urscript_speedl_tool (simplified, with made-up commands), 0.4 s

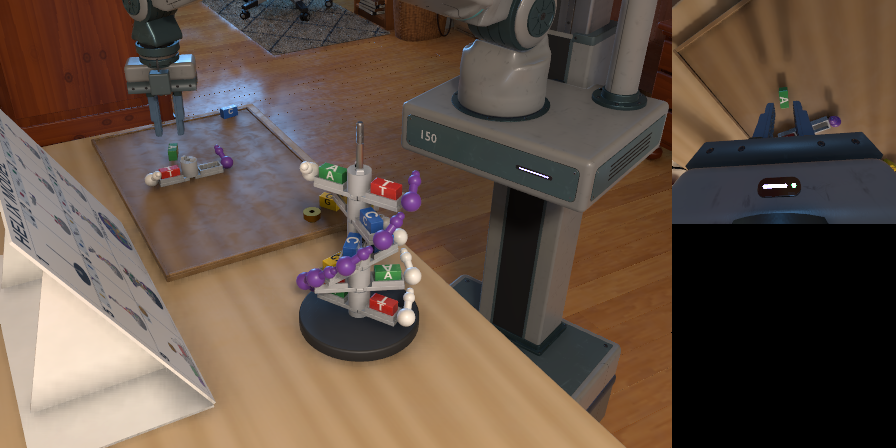R -293 533 1156, 0 100 0, 99 0 12, 26. Camera 598, -1 54 84, 100 1 0

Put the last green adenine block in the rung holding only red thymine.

speedl(in_tool([0.001, 0.000, 0.043, 0.00, 0.00, 0.00]), a=5)
rq_move(195)
